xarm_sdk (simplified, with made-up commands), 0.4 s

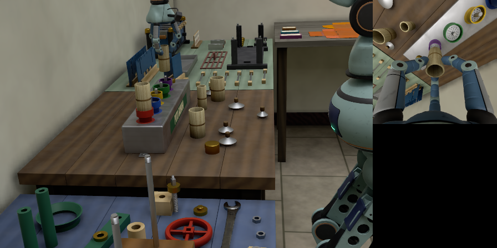R 605 -113 1023, 0 0 -100, 94 35 0, 30, tips 0 -23 146, 20 12 146, -20 11 146. Base. Camera 252 1434 1352, 17 -92 -35, -98 -16 -6
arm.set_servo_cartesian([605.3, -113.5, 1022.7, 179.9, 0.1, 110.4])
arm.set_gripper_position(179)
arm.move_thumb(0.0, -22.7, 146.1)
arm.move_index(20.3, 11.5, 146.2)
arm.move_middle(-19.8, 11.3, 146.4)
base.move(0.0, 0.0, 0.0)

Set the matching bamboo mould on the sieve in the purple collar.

arm.set_servo_cartesian([605.6, -113.8, 1012.9, 179.9, 0.2, 110.4])
arm.set_gripper_position(89)
arm.move_thumb(0.0, -8.4, 139.6)
arm.move_index(3.3, 1.9, 136.9)
arm.move_middle(-2.3, 1.0, 137.0)
